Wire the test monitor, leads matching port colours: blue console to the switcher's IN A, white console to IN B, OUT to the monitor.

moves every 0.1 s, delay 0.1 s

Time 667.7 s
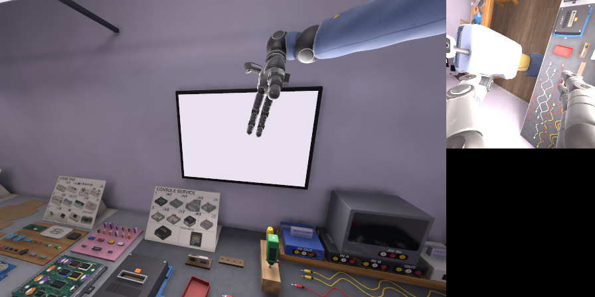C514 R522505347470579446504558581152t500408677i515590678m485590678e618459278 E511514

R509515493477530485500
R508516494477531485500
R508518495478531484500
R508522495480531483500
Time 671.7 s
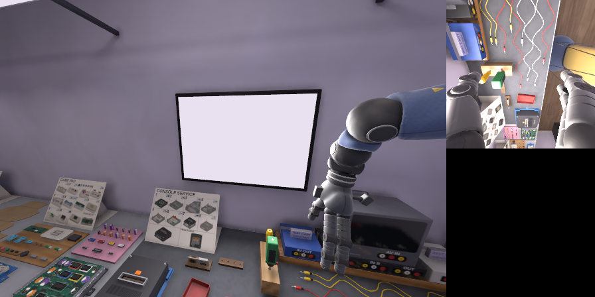C514 R569592340490599503472500404152t500408677i515590678m485590678e656483261 E511514

Re504496505
Re504494506
Re504493506
Re504493506
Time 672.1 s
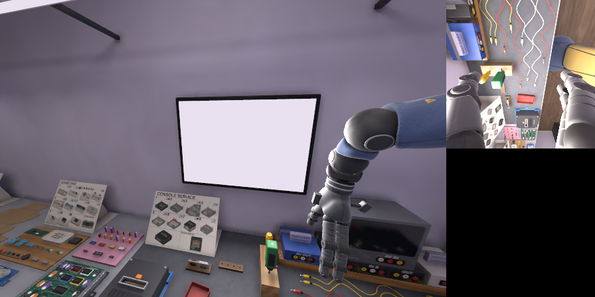C514 R569598340490599503472500404152t500408677i515590678m485590678e656486264 E511514

Re504493507
Re504491507
Re504491508
Re505492509
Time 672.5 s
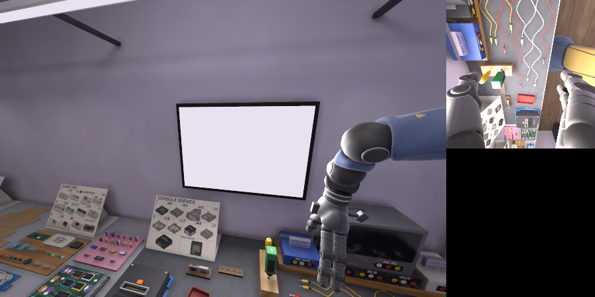C514 R569606340490599503472500404152t500408677i515590678m485590678e657489267 E511514

Re505492509
Re504491509
Re504490509
Re504491509
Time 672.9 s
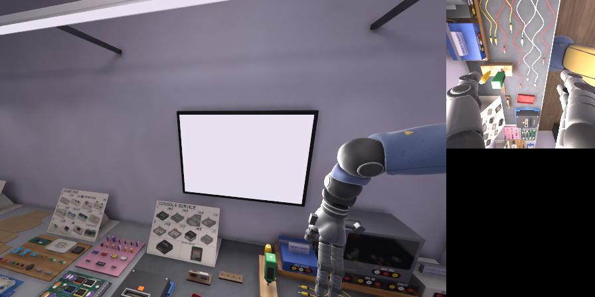C514 R569615340490599503472500404152t500408677i515590678m485590678e658493272 E511514

Re504491509
Re504491509
Re503491509
Re503492509
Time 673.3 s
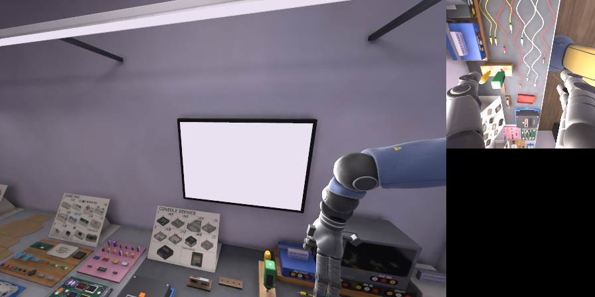C514 R569625340490599503472500404152t500408677i515590678m485590678e658498276 E511514

Re503492509
R498498498e503492509
Re503493508
Re503494507
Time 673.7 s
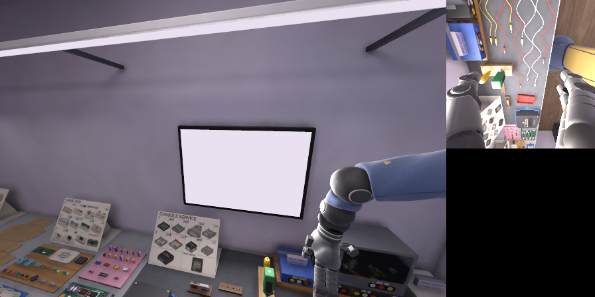C514 R568635339490599503472500404152t500408677i515590678m485590678e658503281 E511514

R499498499e503495507
Re503495506
Re502495506
Re502496505
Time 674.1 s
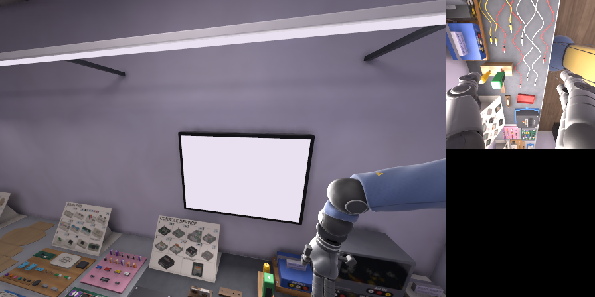C514 R568644339490599503472500404152t500408677i515590678m485590678e659507285 E511514

Re502496504
Re503498504
hold
Re502499502
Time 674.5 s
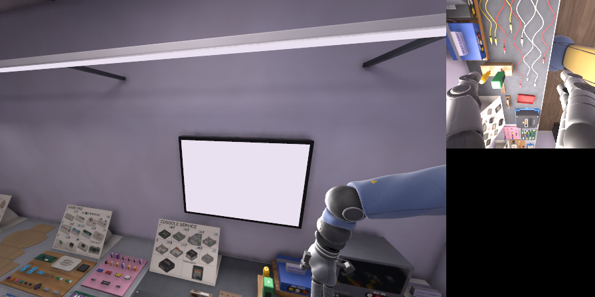C514 R568650339490599503472500404152t500408677i515590678m485590678e659511288 E511514

R499498498
Re502499501
R498498499
hold
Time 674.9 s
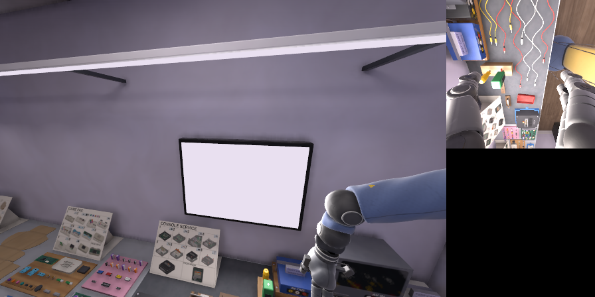C514 R568653339490599503472500404152t500408677i515590678m485590678e659513289 E511514

hold
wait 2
E499501
E484515
E456541
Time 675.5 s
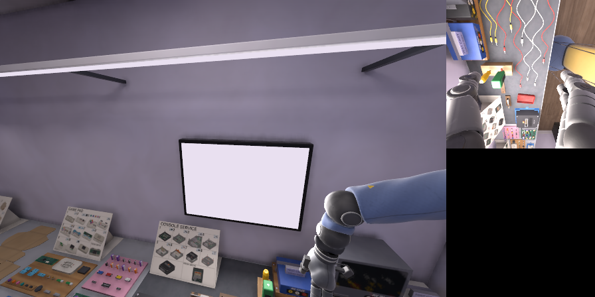C514 R568653339490599503472500404152t500408677i515590678m485590678e658513290 E511514

E423573
E396598
E385608
E391602
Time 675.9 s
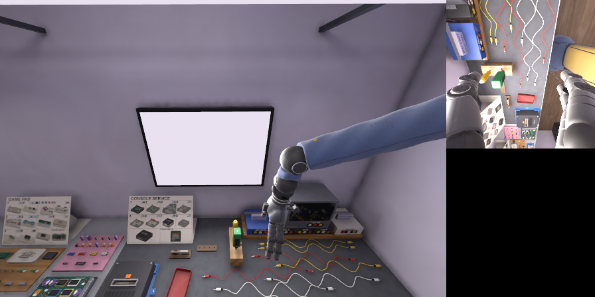C529 R535647355489599500498500400152t500408677i515590678m485590678e635506331 E496529

E416579
E450547
hold
hold
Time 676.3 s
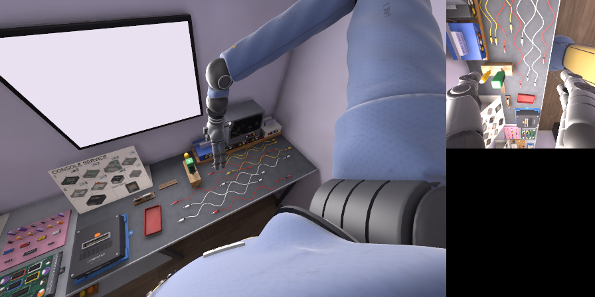C551 R481637363490599496537500407152t500408677i515590678m485590678e583497380 E473550

hold
hold
hold
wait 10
R499506503t500506500i500494500m500494500e504517505
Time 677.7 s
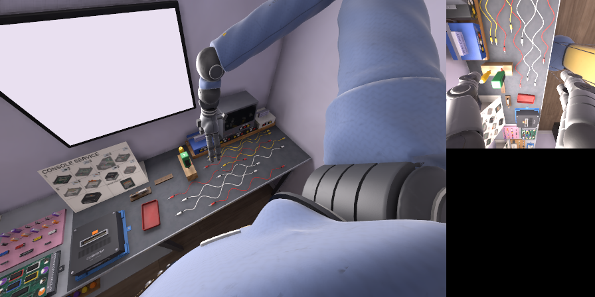C552 R478637363490599496540500408152t500408677i515590678m485590678e579497383 E471552

R498514509500501499500t500512500i500488500m500488500e507532511
R497523515t500511500i500489500m500489500e508545514
R496530520t500510499i500490499m500489499e505543513
R495538524t500507500i500489500m500489500e498535511
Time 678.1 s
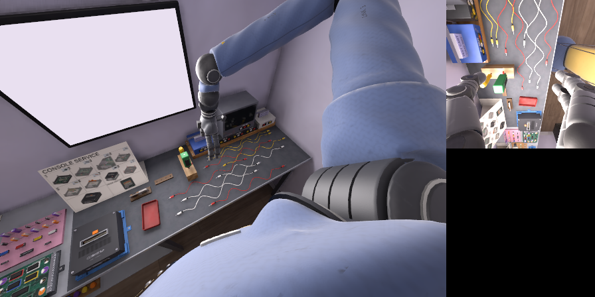C552 R477645369491599495539499408136t500420677i515578679m485578678e580508387 E471552

R494544524501501500500t500506500i500489500m500489500e492532511
R494549521t500506500i500488500m500488500e491532511
R496552516t500507500i500489500m500489500e488533509
R498553510t500507500i500489500m500489500e490534508
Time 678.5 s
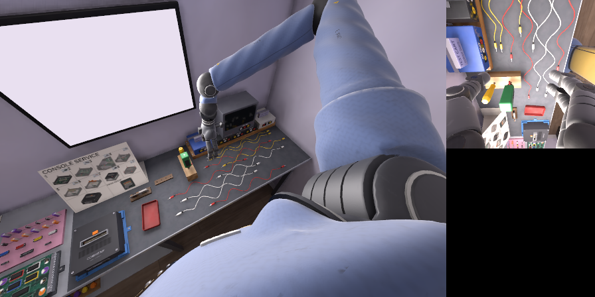C552 R475666379491600495539499408114t500428677i515565678m485564678e576523392 E471552

R499551505501501501500t500508500i500488500m500488500
R499544501t500508500i500488500m500488500e501544505
R500536499t500509500i500488498m500488497e510550502
R501526499t500509500i500488492m500488491e511542500
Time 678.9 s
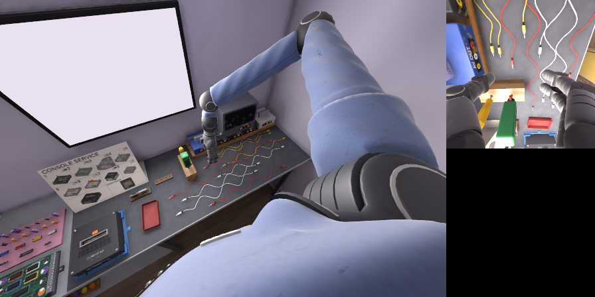C552 R474686381491599495538499407091t500437677i515551678m485551678e572538395 E471552

R500517498t500509500i500488486m500488486e507527500
R499508498t500509499i500488484m500488485
Rt500510496i500490489m500489490
Rt500512490i500490495m500490495
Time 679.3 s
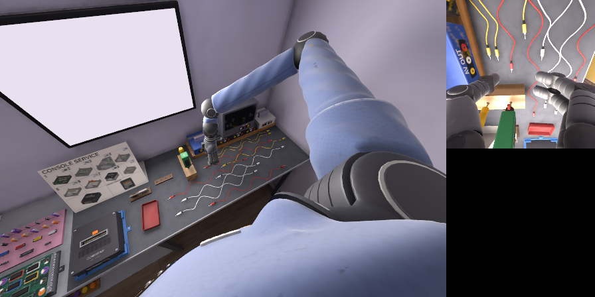C552 R474694381491599496538499407063t500448676i515534663m485534663e574550395 E471552

Rt500512486i500491499m500491499
Rt500512486i500488500m500489500
Rt500510491i500495500m500495500
Rt500508496i500495500m500495500
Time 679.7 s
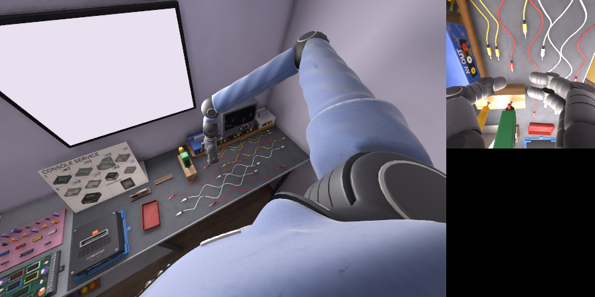C552 R475694381491599496538500407036t500465661i515523660m485523660e575550395 E471552

R500498499t500506499i500497500m500497500
Rt500505500
Rt500507500
Rt500507500
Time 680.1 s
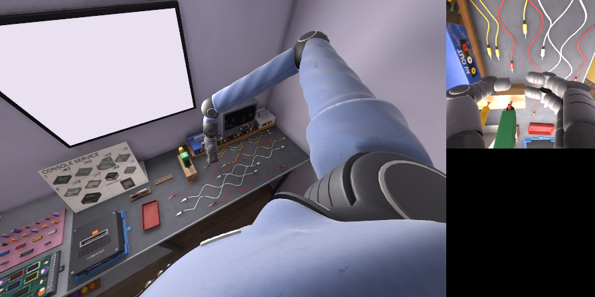C552 R475694381491599496538500407024t500472659i515519660m485519660e575550395 E471552

hold
R499502499t500501499i500499499m500499499
R498507501t500503498i500497498m500497498
R496515502t500500499i500499500m500499500
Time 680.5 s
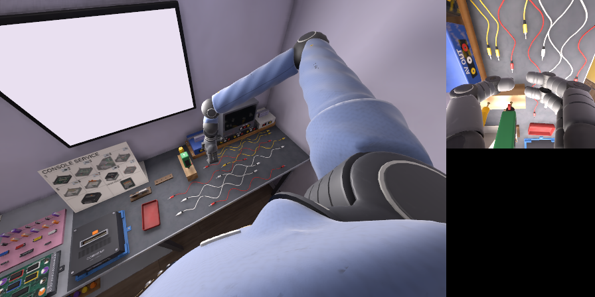C552 R474695382491599496538500407018t500478658i515518660m485518660e574551395 E471552

R494523503500501500500t500503499i500497499m500497499
R493532505t500501501i500501501m500502501e487520502
R492539507e484523502
R492542507i500502501m500502501
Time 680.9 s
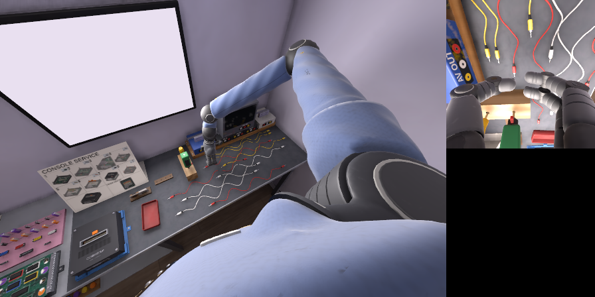C552 R472706384491599496537499407014t500480658i515517659m485517659e570556396 E471552

R492538507501501500500
R494530505
R496522502501501501500
R499513500e503517497
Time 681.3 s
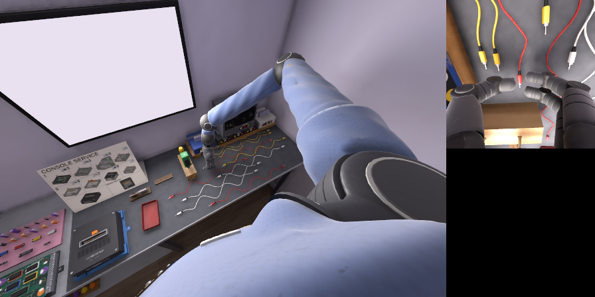C552 R469722387491600496536499407016t500480658i515518660m485518660e563567396 E471552

Re506512497
hold
hold
R499499499
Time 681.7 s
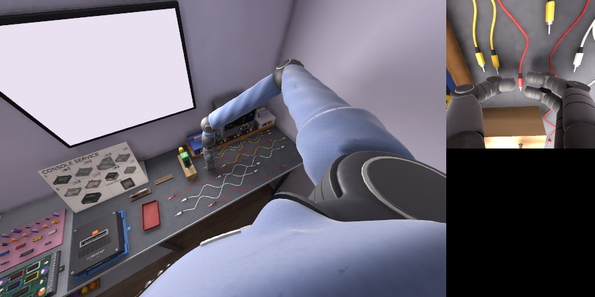C552 R469725388490599496536500407016t500480658i515518660m485518660e563572395 E471552

hold
hold
R500500498500497500500
R500502498500495500500
R500503499500494500500
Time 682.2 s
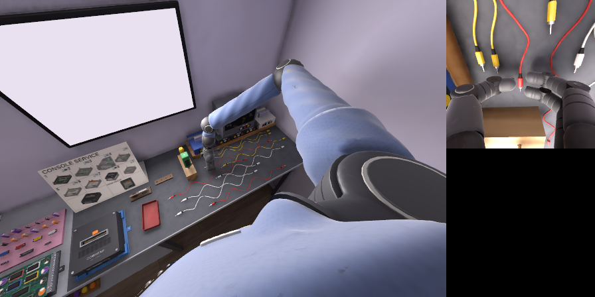C552 R469726388490599496539500408016t500480658i515518660m485518660e563572395 E471552

R499503500500494500500
R499504499
R500506499
R500506498
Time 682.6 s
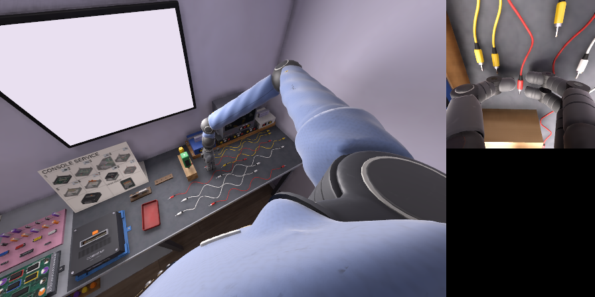C552 R469728388491599495544500410016t500480658i515518660m485518660e562573395 E471552

R499505498
R499503498
R499502499
hold
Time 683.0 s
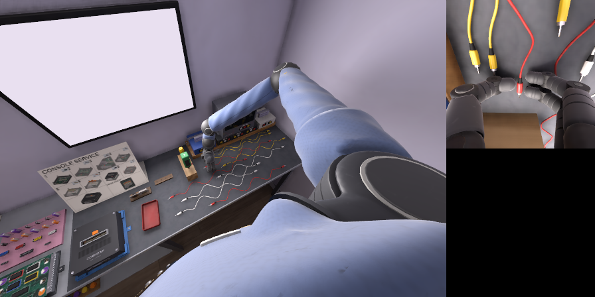C552 R469731387491599495544500410016t500480658i515518660m485518660e561575395 E471552

R500500499
hold
Ri500501501
Rt500505500i500497501m500496500
R500497500i500496501m500495500
R500496500501501500500t500505500m500495500
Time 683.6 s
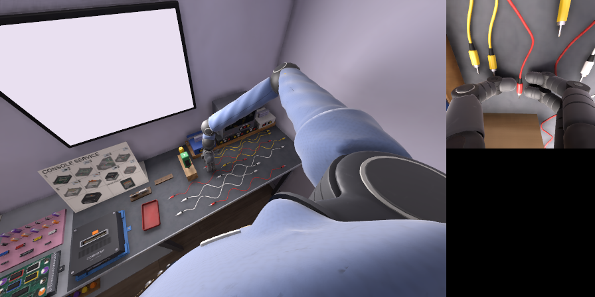C552 R469731388491599495544500410012t500482658i515517659m485517660e561575395 E471552

R500496499t500504500i500495500m500495500
R499497498500502500500t500503500i500495500m500495500
Rt500503500i500495500m500495500
R500499499500501500500t500499500i500495500m500500499
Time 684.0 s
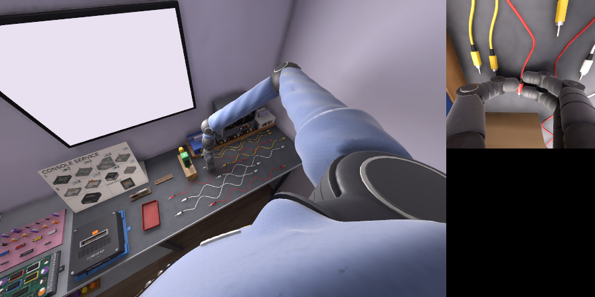C552 R469730388491599496542500409003t500486659i515511660m485512661e562575395 E471552

R500499499t500503498i500498499m500496498
Rt500510494i500493496m500490495
Rt500516490i500489493m500485492
Rt500518488i500488492m500483490
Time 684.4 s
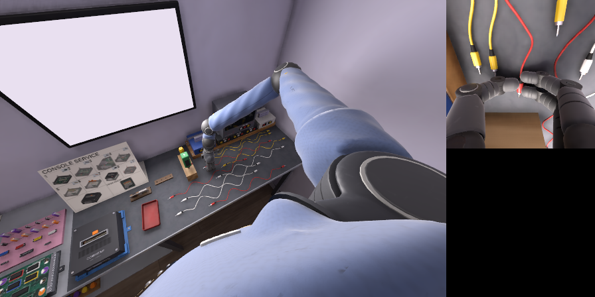C552 R469730388490599496542500409001t500486659i515508660m485513661e562575395 E471552

Ri500488492
R500496498500501500500t500518488m500482490
R500491499i500489493
R500482500500503500500e505490501
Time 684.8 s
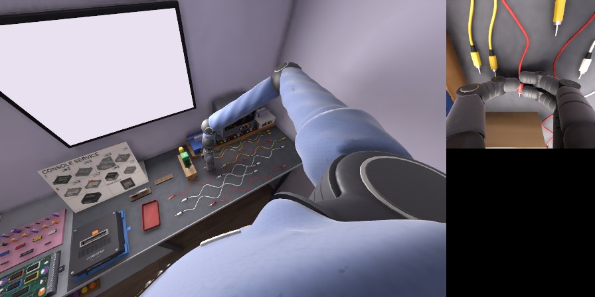C552 R469729388490599496541500409000t500487659i515506659m485513662e563574395 E471552

R501473500500506500500t500518488e508485501
R503468501500511500500e513485500
R505468501500518500500e517487499
R508475501500525499500
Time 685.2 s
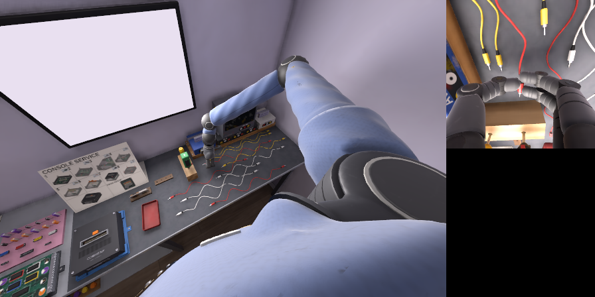C552 R470718389489599497528500404000t500488659i515506659m485513662e567569395 E471552

R508484502500528499500
R509490502500529499500
R509493502500529500500
R509494501500530500500e512503497
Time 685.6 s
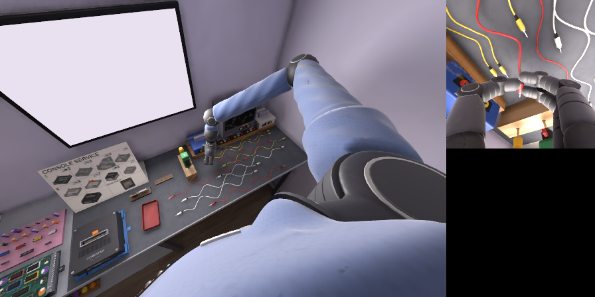C552 R474711390490599501486500401000t500488659i515507659m485513662e574567394 E471552

R509493501500530499500
R509492501501530499500
R509493501501529500500
R508495504500529500500
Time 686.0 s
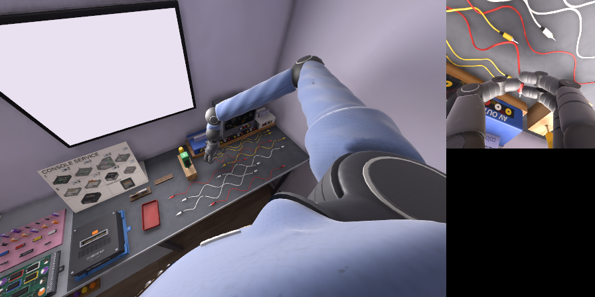C552 R478709391492599506444500417000t500488659i515507659m485513662e579568393 E471552

R507498508500528499500e501504499
R502503515500525499500e496503501
R497510523500518500500
R494512524501511500500i500488493m500480489
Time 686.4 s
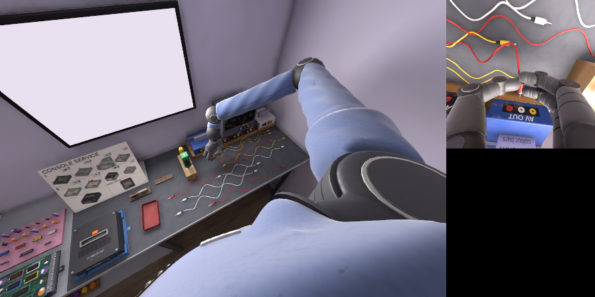C552 R480709397495600508416500445000t500488659i515506659m485514662e580570392 E471552

R495511519501506499500
R496506511
R498501504
Rt500518487i500488492
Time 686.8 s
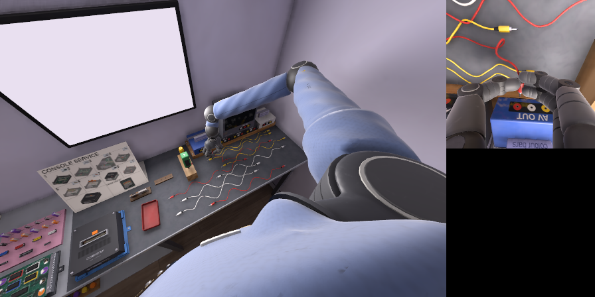C552 R478714404496600509412501452000t500488659i515506660m485513663e576573392 E471552

hold
hold
R499498499500501501500
hold
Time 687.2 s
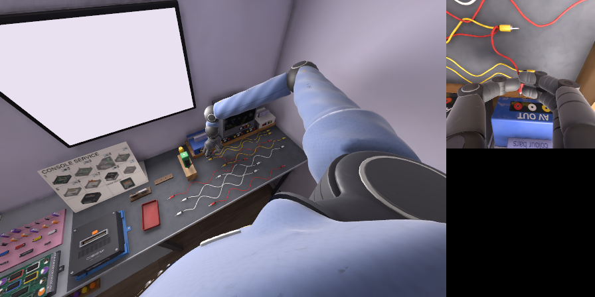C552 R478714404496599509412501452000t500488659i515505659m485513663e576573393 E471552

R500499499500500500500
R499498500501499500500
R498498502502500501500
R498497504502500501500
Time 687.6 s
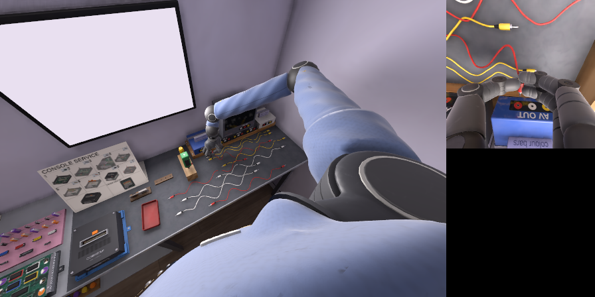C552 R478714405495599510412500452000t500488659i515505659m485513663e577573392 E471552

R498497504502500501500
R497498504502500501500t500511494i500490494m500489494
R496499504502500502500t500510495m500489494
R497498504502500502500
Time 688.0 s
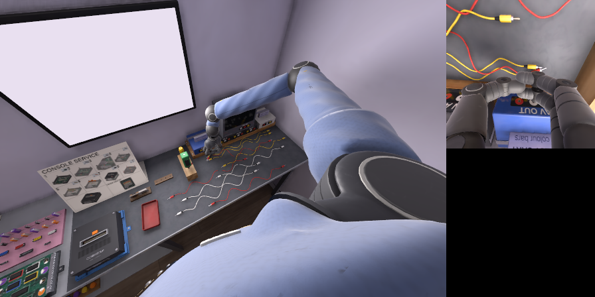C552 R477713407493599512412500452000t500497654i515501657m485504658e577573392 E471552

R498497504502500501500t500510494m500488494
R497498504502500501500t500502500i500499499m500496499
R497500503
R497500503t500500501i500501500m500498499e496499501
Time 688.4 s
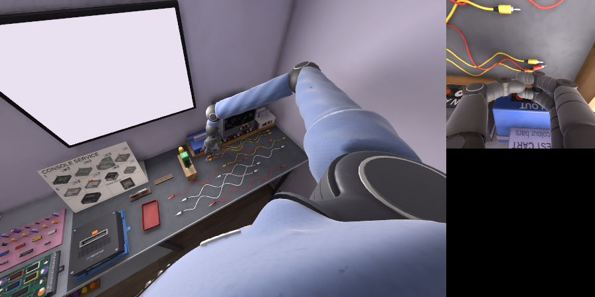C552 R476713410492599515412500452000t500496655i515502658m485504659e578573392 E471552

R497499503t500499501i500501500m500499499
R496498505t500497501i500503500m500500499
R496498506t500496502m500501500
R496497507t500495502i500504501
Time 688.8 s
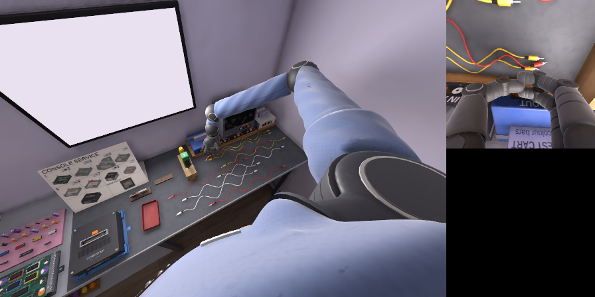C552 R475714412491598515412500452000t500495655i515503659m485506659e577573392 E471552

R496497506i500505501
R497498504
Ri500501500
Rt500504498i500496498m500497498
